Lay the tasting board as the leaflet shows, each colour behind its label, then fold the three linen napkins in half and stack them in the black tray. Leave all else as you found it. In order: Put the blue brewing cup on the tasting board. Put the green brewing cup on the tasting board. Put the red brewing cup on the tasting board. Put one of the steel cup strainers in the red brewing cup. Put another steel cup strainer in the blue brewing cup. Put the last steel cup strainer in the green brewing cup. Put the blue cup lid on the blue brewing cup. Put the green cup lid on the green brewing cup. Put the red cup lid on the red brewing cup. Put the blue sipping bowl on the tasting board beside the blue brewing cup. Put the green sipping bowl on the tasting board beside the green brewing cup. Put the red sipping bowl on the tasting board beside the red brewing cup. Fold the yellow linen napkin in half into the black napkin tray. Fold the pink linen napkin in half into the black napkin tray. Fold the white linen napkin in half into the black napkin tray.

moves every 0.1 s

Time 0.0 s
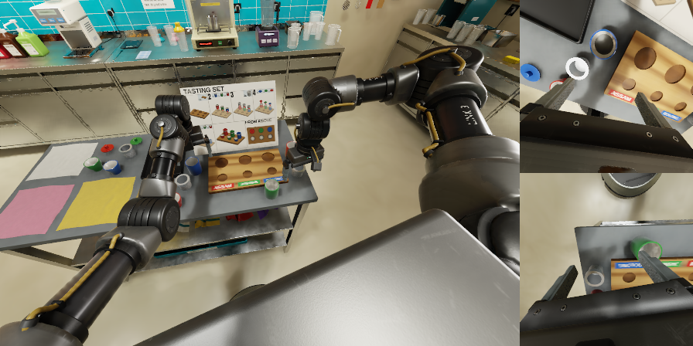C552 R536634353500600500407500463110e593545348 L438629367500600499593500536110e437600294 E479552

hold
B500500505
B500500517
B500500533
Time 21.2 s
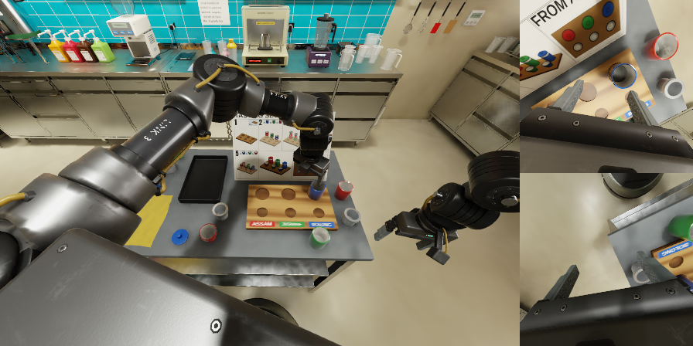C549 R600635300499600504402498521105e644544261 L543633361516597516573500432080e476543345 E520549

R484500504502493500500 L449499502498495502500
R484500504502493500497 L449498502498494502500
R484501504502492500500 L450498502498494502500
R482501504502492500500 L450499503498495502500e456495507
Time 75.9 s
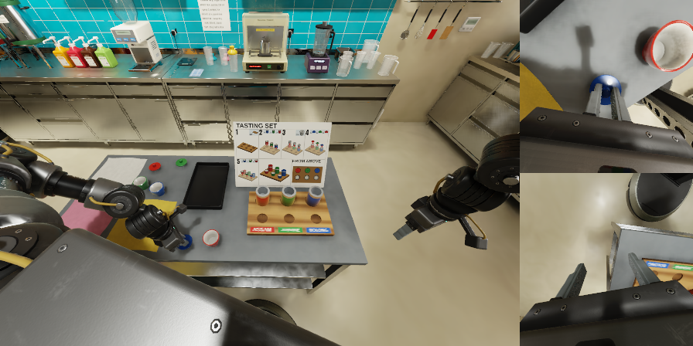C549 R610632306500600500406500467076e643540261 L428674315515598513565500424015e364569312 E520549

hold
L500500500500500500497
hold
L500500500500500500497
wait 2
L500493500
L500486500
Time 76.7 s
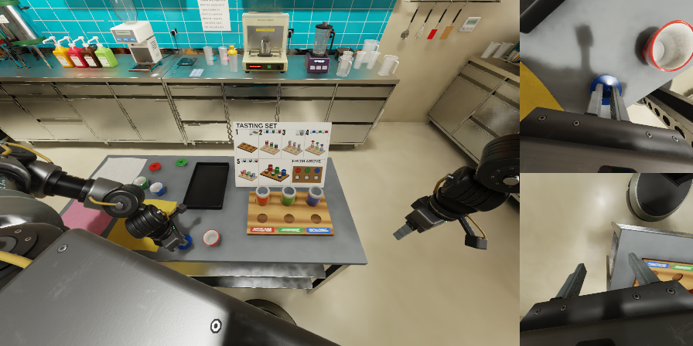C549 R610632306500600500406500467076e643540261 L428673315515598513565500424015e364568311 E520549

L501480500
L502476502
L507475508
L514477515
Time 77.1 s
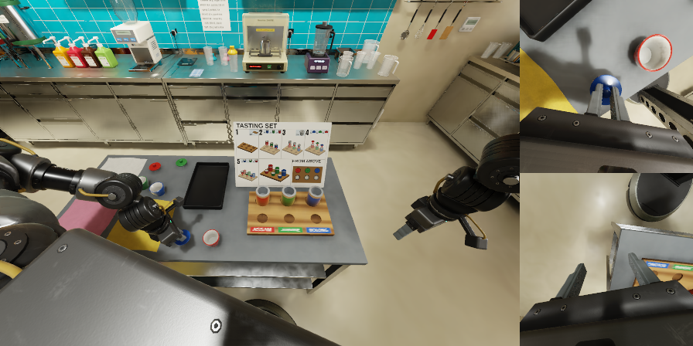C549 R610632306500600500406500467076e644540261 L429663317515598513565500424015e363564311 E520549

L523481523
L529485530
L532486534
L532486533
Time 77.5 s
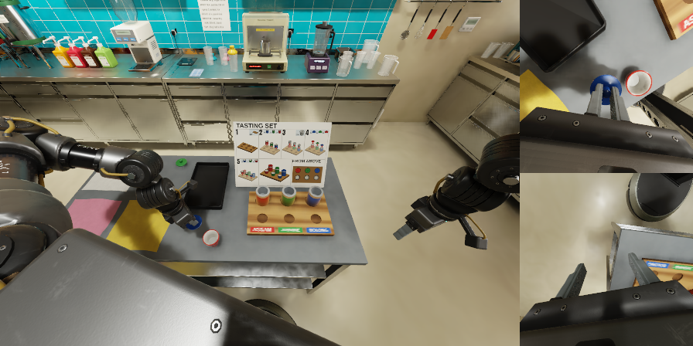C549 R610632306500600500406500467076e643540261 L441655329515598513565499424015e374562324 E520549

L533487530e535490531
L534489527e537490529
L538490523e539492528
L542492518e544495526
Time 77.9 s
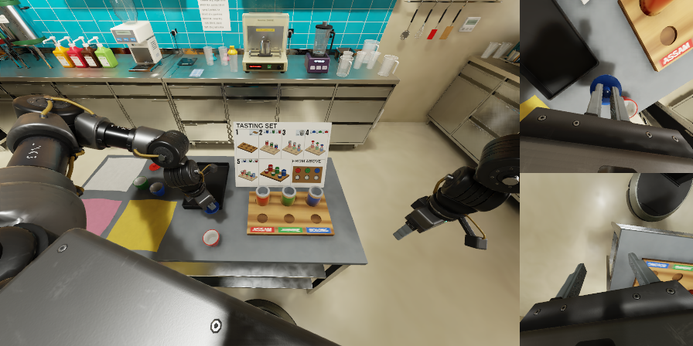C549 R610632306500600500406500467076e644540261 L456650341515598512566499424015e390558337 E520549

L545493516e546494525
L546495514
L546495514501501500500
L544494514
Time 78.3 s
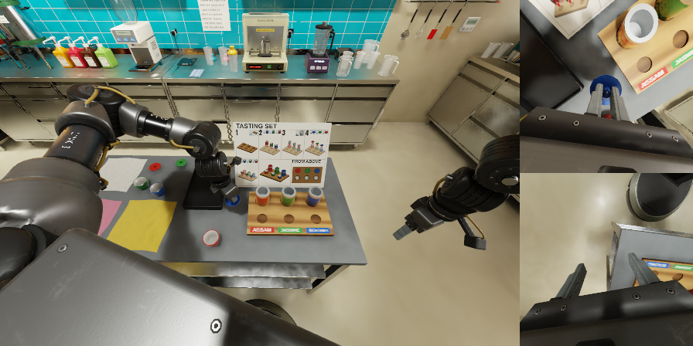C549 R610632306500600500406500467076e643540261 L476648348515598513565500424015e410557347 E520549

L544494515
L545494514
L546494513500500500500
L545495512e543496505
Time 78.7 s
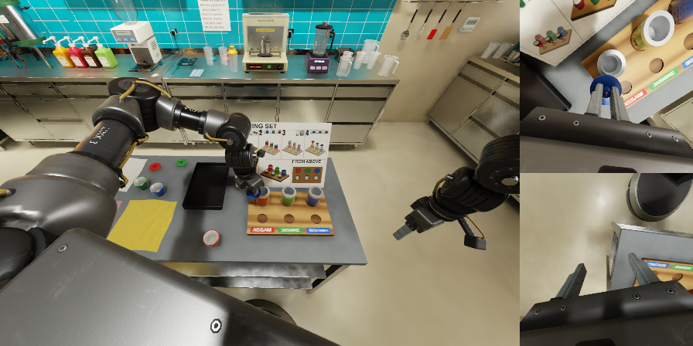C549 R610632306500600500406500467076e643540261 L496646354515598513565500424015e430556351 E520549

L546496509e544495503
L546497506
L547498503
L547499502
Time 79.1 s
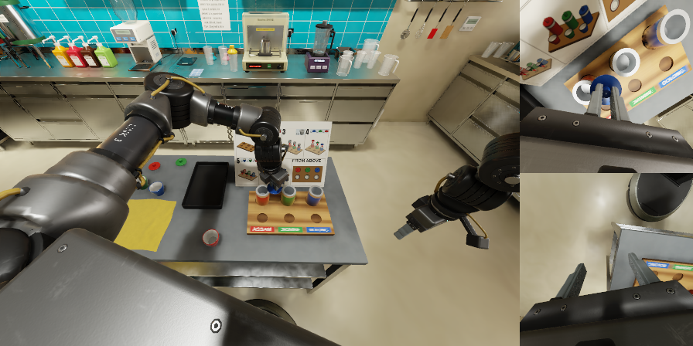C549 R610631306500600500406500467076e643539261 L517643357515598513565500424015e450554351 E520549

L547500501
L547499501
L547499501e547498487
L546499501
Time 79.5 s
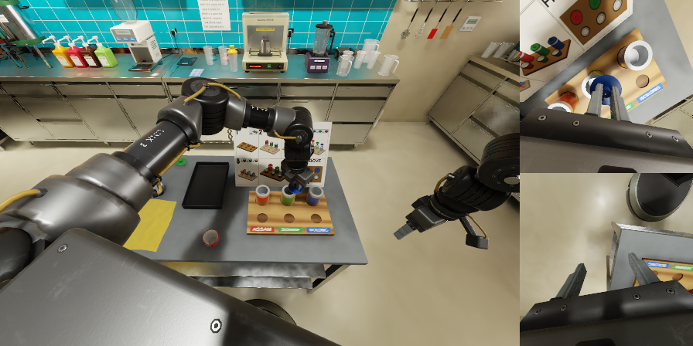C549 R610632306500600500406500467076e643539261 L538644358515598512565500424015e471555347 E520549

L543499501
L537500500
L528501501
L521503501
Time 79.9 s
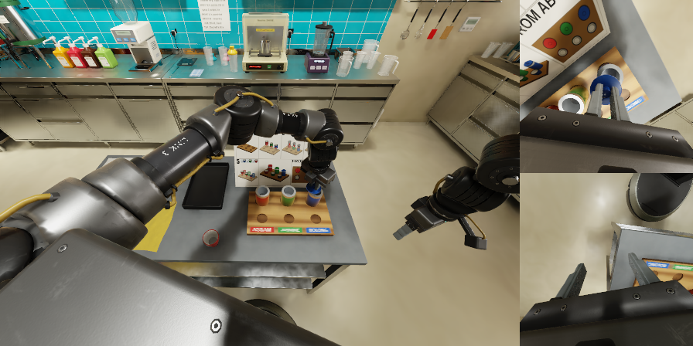C549 R610632306500600500406500467076e643540261 L554644358515598513565500424015e487557340 E520549

L511507501
L503509500
L499506500
hold
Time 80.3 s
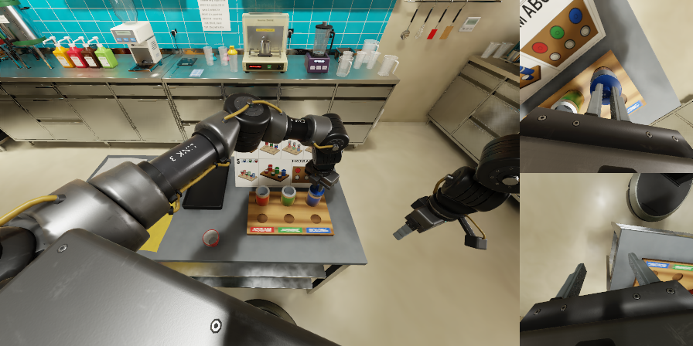C549 R610632306500600500406500467076e643540261 L557647358515598513565500424015e491559337 E520549

hold
L500500500
hold
L501502501
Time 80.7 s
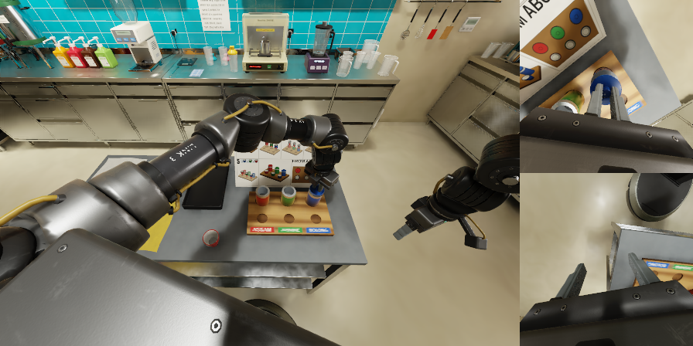C549 R610632306500600500406500467076e643540261 L557647359515598513565500424015e491559337 E520549

L501504503
L501506504
L501507504
L500508502
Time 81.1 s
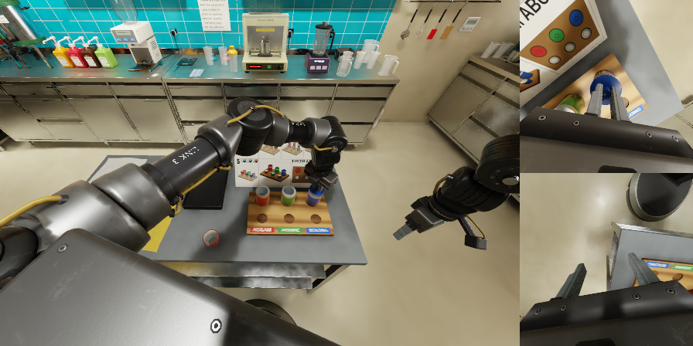C549 R610632306500600500406500467076e643540261 L558650360515598513565500424015e492561336 E520549

L500507500
L500506499
L500504499
L500503500
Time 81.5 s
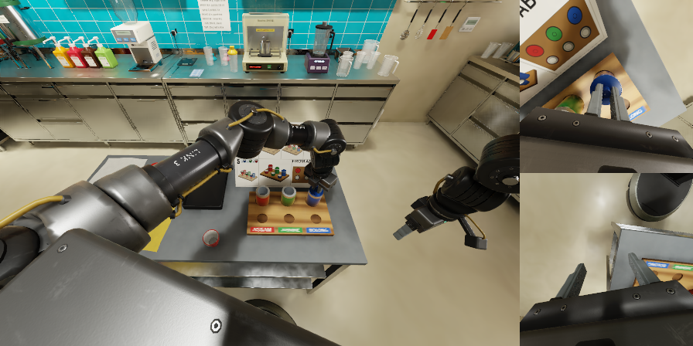C549 R610632306500600500406500467076e643540261 L558652361515598513565500424015e492563336 E520549

hold
hold
L500501499
L499500499499500500521
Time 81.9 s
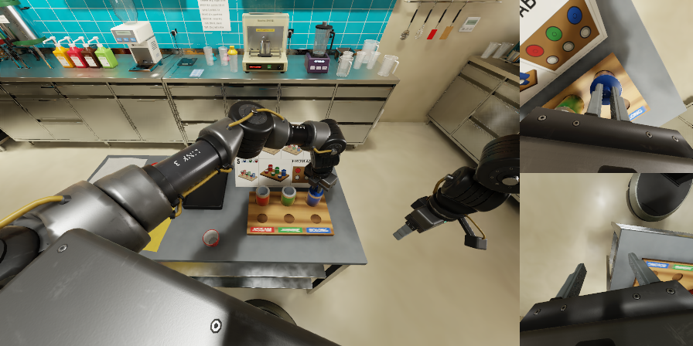C549 R610632306500600500406500467076e643540261 L558652360515598513565500424015e492563336 E520549

hold
L500500499
hold
hold
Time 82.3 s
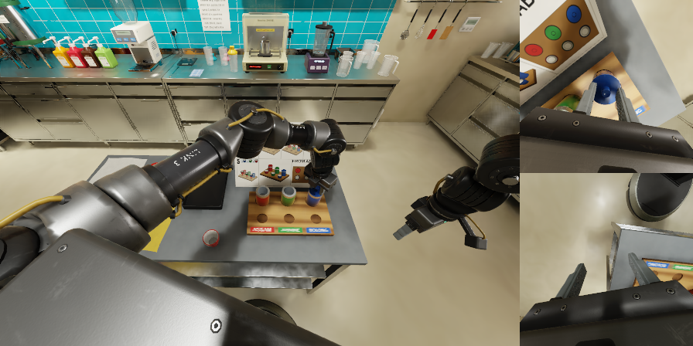C549 R610632306500600500406500467076e643540261 L558652360515598512565500424036e492563336 E520549

hold
L500493500
L499486500
L497480500
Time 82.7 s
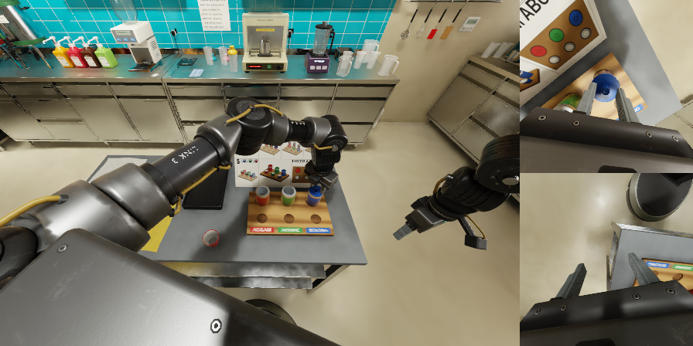C549 R610632306500600500406500467076e643540261 L558648360515598512565500424036e492561336 E520549

L494479500e492484506
L484483502501497500500e482485511
L471489503501495500500e470490517
L460496504501494499500e460494521
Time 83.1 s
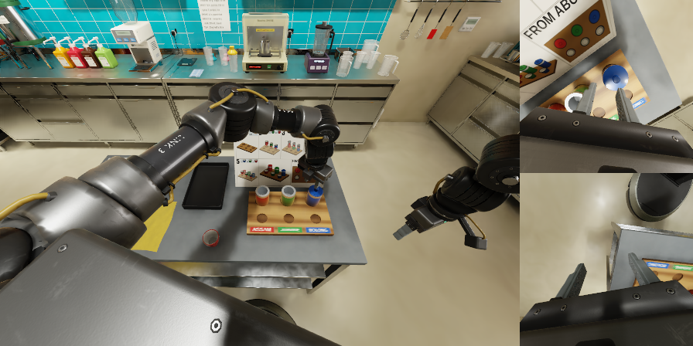C549 R610632306500600500406500467076e643540261 L548642361515598515569501427036e483556342 E520549

L454500505501494499500e454499520
L451501505501493499500e452501517
Re500497500 L451500505501493499500e452500514
L452501504500493499500e454500511
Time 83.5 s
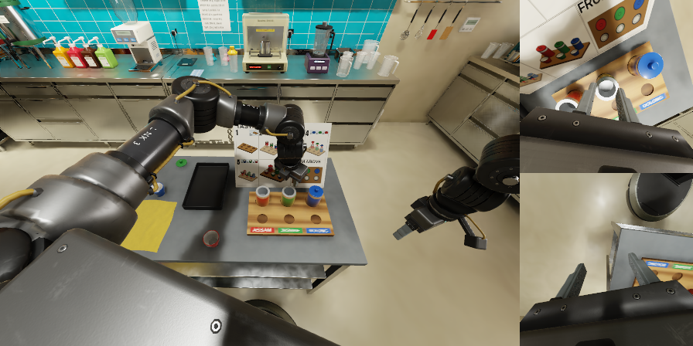C549 R610632306500600500406500467076e643539261 L527642363515597518576501435036e463554349 E520549

Re500501500 L451503503500493500500e454502508
L452499505501493499500e453498506
L451501504501493499500
L451501504501493500500
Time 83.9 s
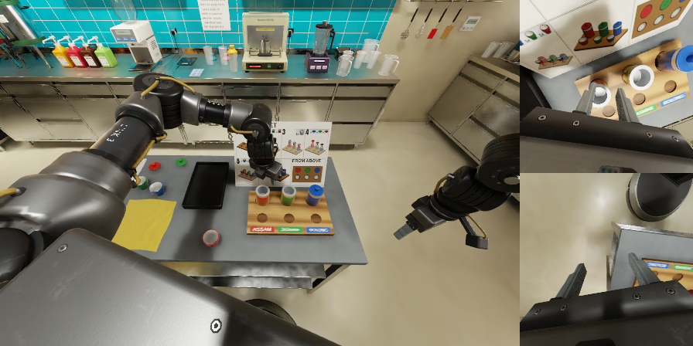C549 R610631306500600500406500467076e643539261 L509642365515597521582500442036e442554352 E520549

L451501505501493500500
L452501505501493499500
L452500504501493499500e454498493
L452500504501493499500e455497490
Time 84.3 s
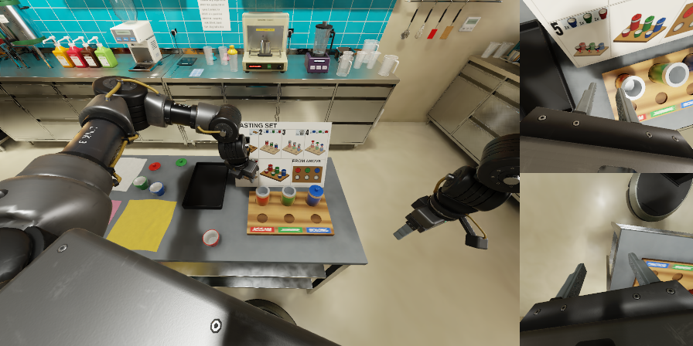C549 R610632306500600500406500467076e643539261 L487642367513596524587500452036e421555350 E520549

L452501506501493500500e456499489
L454503510501492500500e459501488
L456504515501492499500e462501485
L458505521502491500500
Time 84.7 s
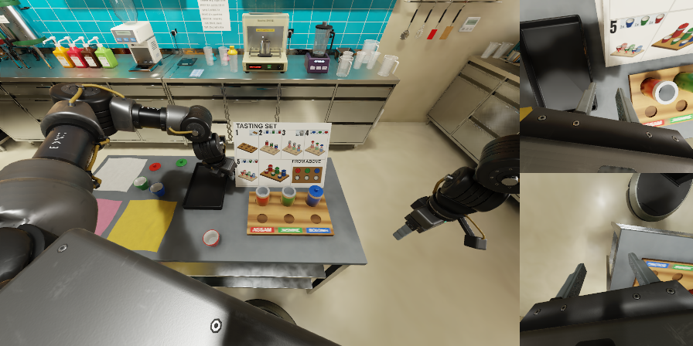C549 R610633306500600500406500467076e643540261 L464645372511595528593500464036e403556344 E520549

L460507525502490500500
L460508528502490500500
L461507529502490500500
L461507529502490500500
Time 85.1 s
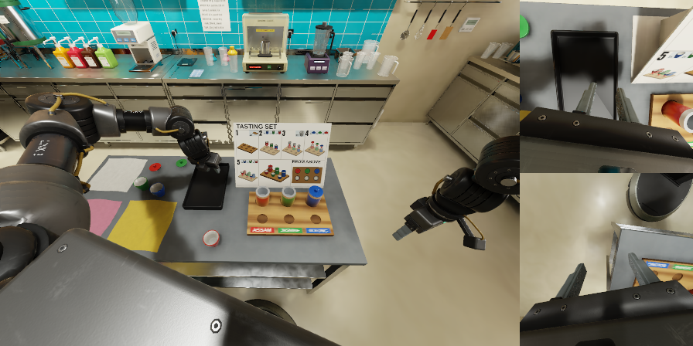C549 R610633306500600500406500467076e643540261 L447648384506595532598501478036e392558339 E520549

L462507529502490500500
L461508529503490500500e489503493
L461507529503490500500e492500495
L461506528502491500500
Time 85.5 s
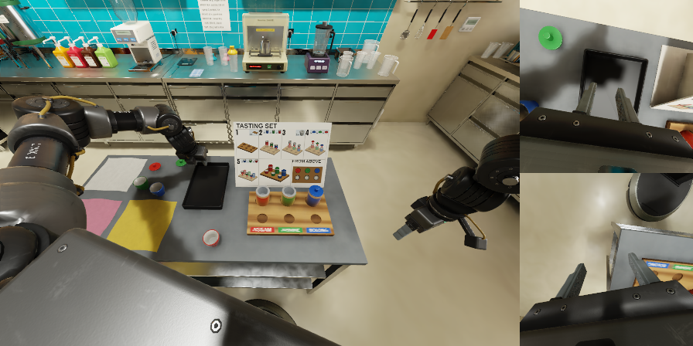C549 R610632306500600500406500467076e643540261 L430651397502594535600501493036e388559336 E520549

L461507528502491500500
L461508528502490500500
L461507529502490500500
L461507529503490500500
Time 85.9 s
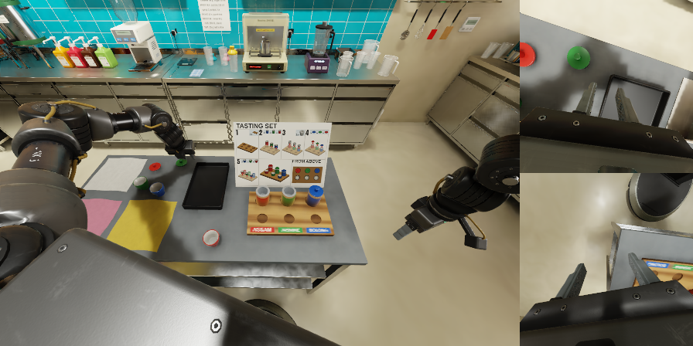C549 R610632306500600500406500467076e643539261 L414654408497593537600501506036e387562335 E520549

L462507528503490500500
L465507525502491500500e512507507
L470506522502492500500e514508508
L478507516502494501500e513509507
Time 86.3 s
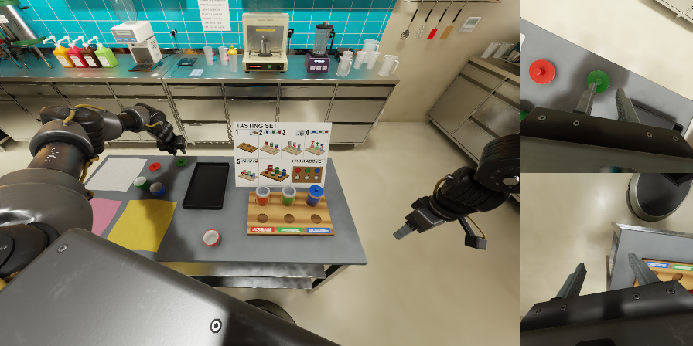C549 R610632306500600500406500467076e643539261 L397657420492592539598500521036e392565338 E520549

L485510511501496501500
L494511506
L498511501
L500507500
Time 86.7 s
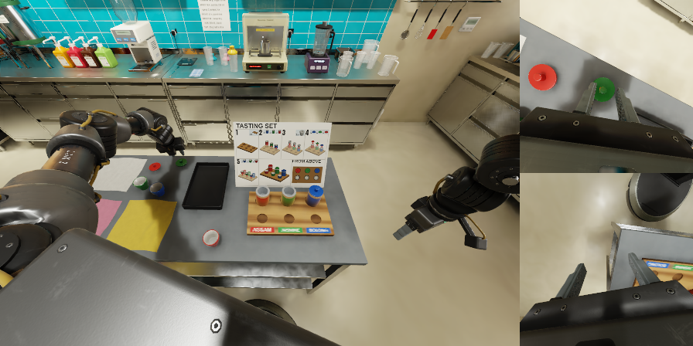C549 R610632306500600500406500467076e643539261 L394661422490591539597500523036e397569340 E520549

hold
hold
hold
L500504499
L500509499
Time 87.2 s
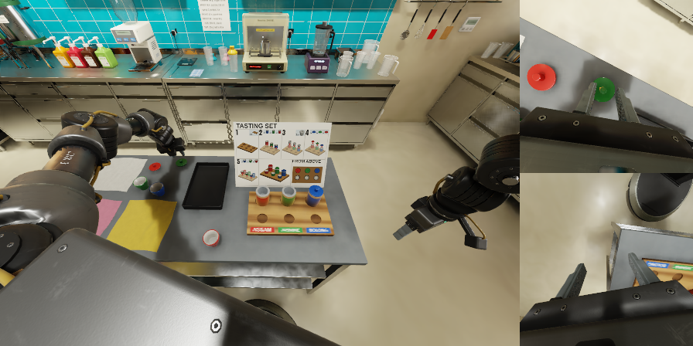C549 R610632306500600500406500467076e643539261 L394663422490591539597500523036e397570340 E520549

L499513499
L499516499
L500516499
L500516499
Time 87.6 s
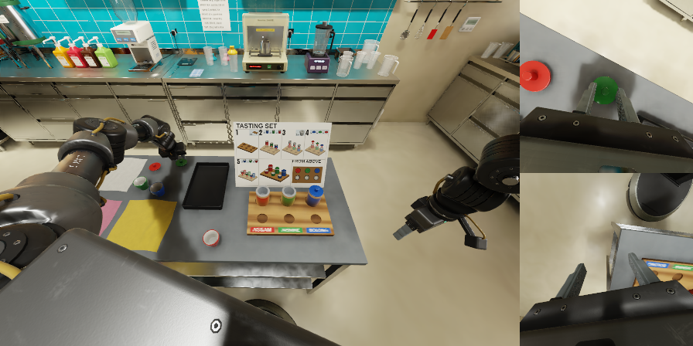C549 R610632306500600500406500467076e643539261 L394669422490591539597500523036e400575340 E520549

L499512500
L499508500
L500504499
hold
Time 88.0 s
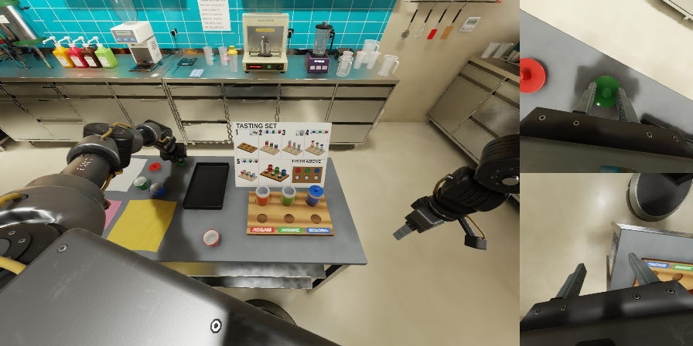C549 R610632306500600500406500467076e643539261 L394673422490591540597500523036e402578340 E520549

hold
hold
L500502500500500499497
hold
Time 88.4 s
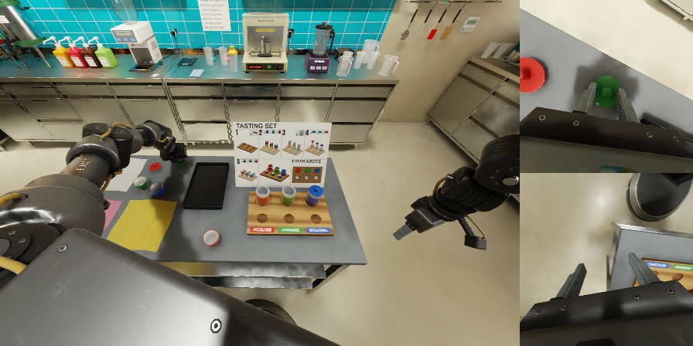C549 R610632306500600500406500467076e643539261 L394673422491591540597500523035e401578340 E520549

hold
L500502500500500500497
hold
L501502500499500500497
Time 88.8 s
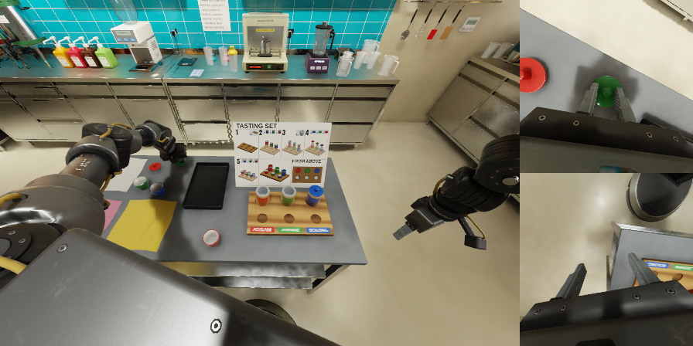C549 R610632306500600500406500467076e643539261 L393673422490591540597500524027e401578340 E520549

hold
L501502500500500500497
hold
L501502500500500499497
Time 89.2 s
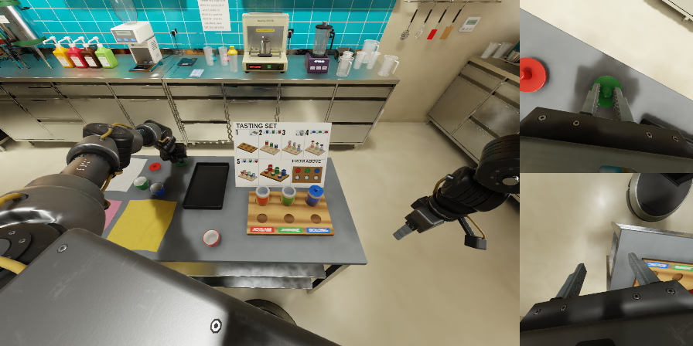C549 R610632306500600500406500467076e643539261 L393673422490591540597500524022e402578340 E520549

hold
L501502500500500500497
hold
L501502500500500500497
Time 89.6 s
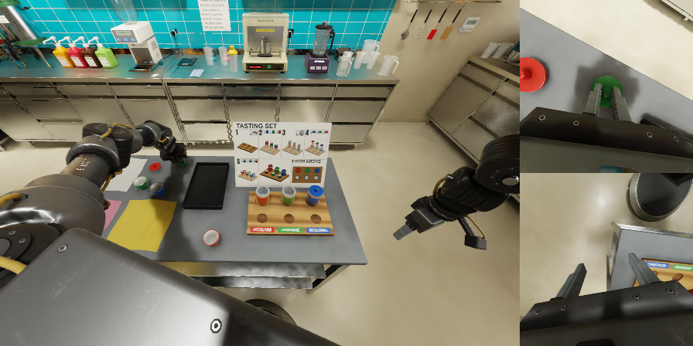C549 R610632306500600500406500467076e643539261 L393673422490591540597500524019e402578340 E520549

hold
L500502500499500499497
hold
L500502500500500500497
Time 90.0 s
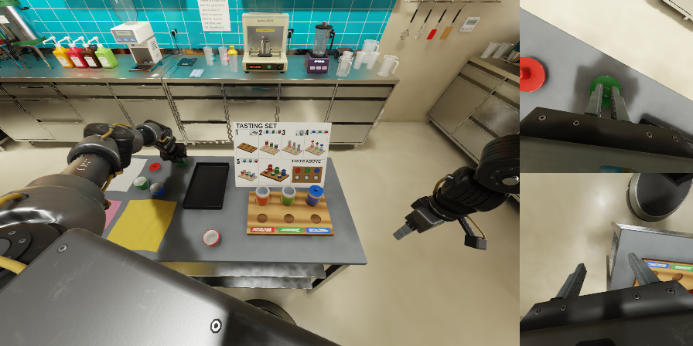C549 R610632306500600500406500467076e643539261 L394673422490591539597500524015e402579340 E520549

hold
hold
L500495500
L500488500
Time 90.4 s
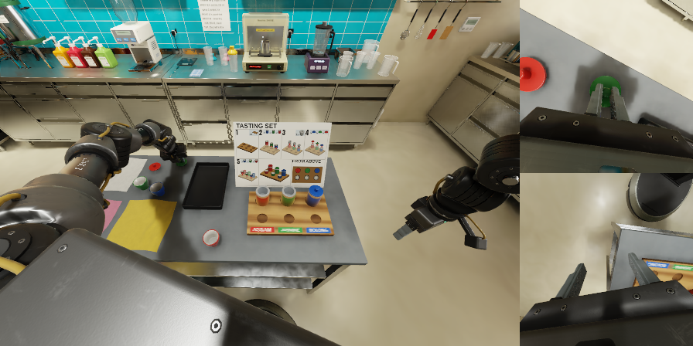C549 R610632306500600500406500467076e643539261 L394672422490591540597500524015e401578340 E520549

L499480500
L501475499500501500500
L507473494500502500500e483476496
L515476489500503500500
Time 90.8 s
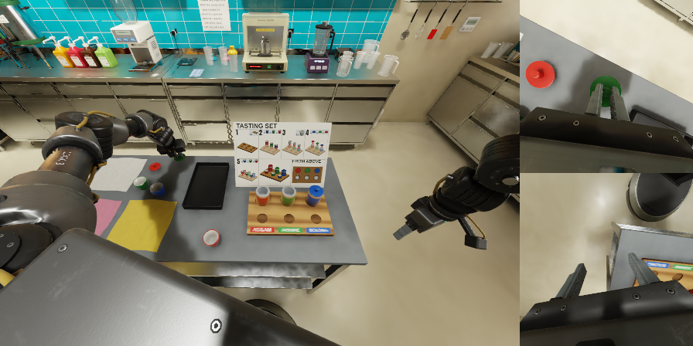C549 R610632306500600500406500467076e643539261 L396661420491591540598500522015e395570339 E520549

L525483481500505500500
L533489476500508500500
L537491473500509500500
L539491472499509499500
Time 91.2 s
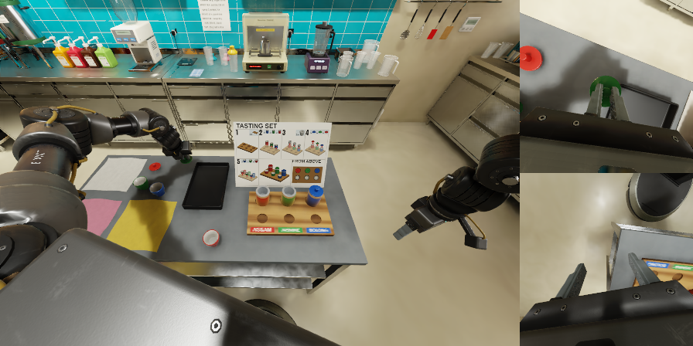C549 R610632306500600500406500467076e644539261 L411656409495591541599500510015e387564334 E520549

L539492471499509499500e493492496
L539492472500508500500e497491499
L539492472500508500500
L539493471499509500500
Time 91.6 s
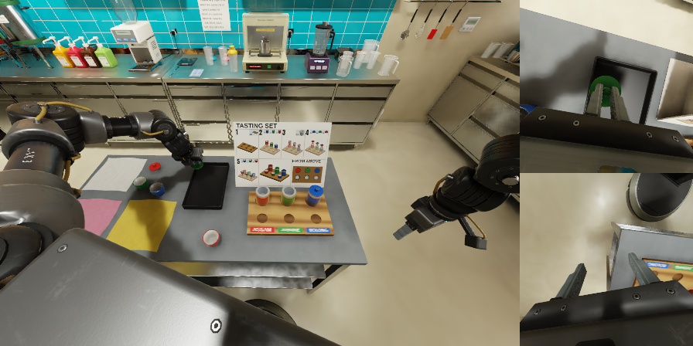C549 R610632306500600500406500467076e643539261 L425653399500591541600500499015e385561333 E520549

L538492471499509500500
L538492472500509500500
L538493472500509499500e510497506
L539493471499509499500e513494509
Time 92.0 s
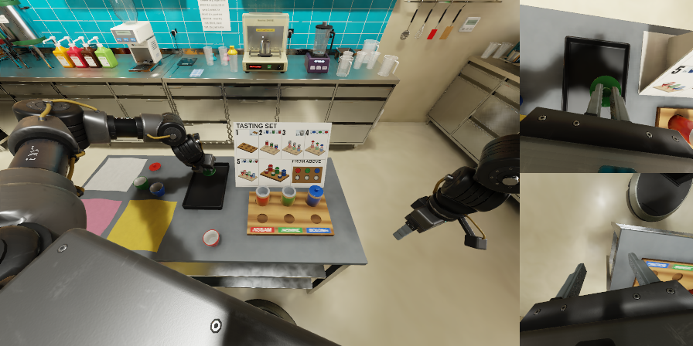C549 R610632306500600500406500467076e643540261 L445649385507591541599500484015e387560335 E520549

L538492472499508500500e517496511
L539492472500509500500e520499511
L540493474500509500500e524499513
L540494477499508500500e529497515
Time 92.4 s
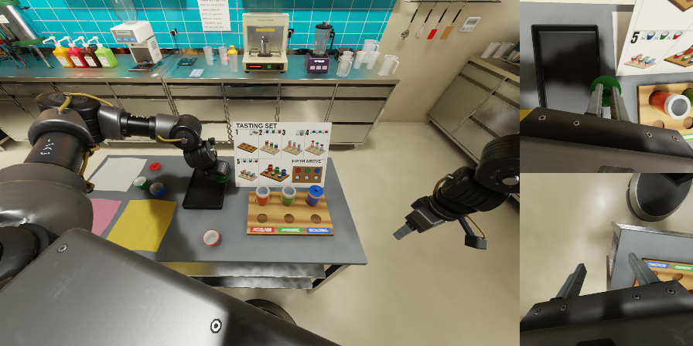C549 R610632306500600500406500467076e643539261 L462646373512591539596500471015e395559340 E520549

L543496483499507500500
L545498488500507500500
L547499491500507500500
L547499493500506500500
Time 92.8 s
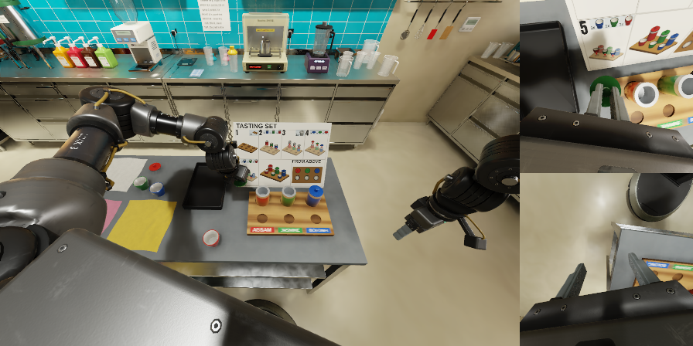C549 R610632306500600500406500467076e643540261 L482645368516591538592500461015e412559347 E520549

L547499493500506500500e544501511
L547499492500506500500e544500509
L547499492500506500500e545499506
L547499492500506500500e543501504
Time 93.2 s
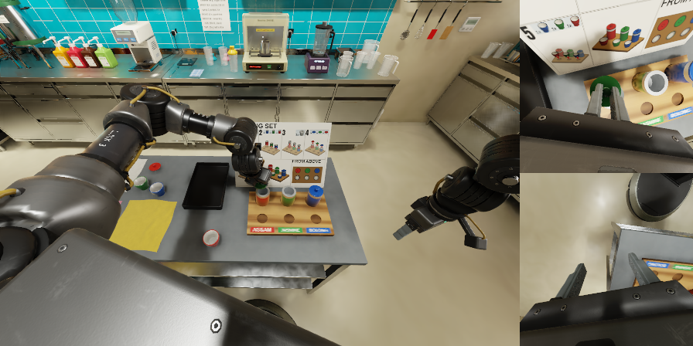C549 R610632306500600500406500467076e643539261 L500645365519591536589500454015e432559351 E520549

L548499493500506500500e543501502
L546499493500506500500e542501499
L542499493500506499500e535500498
L537500494500505499500
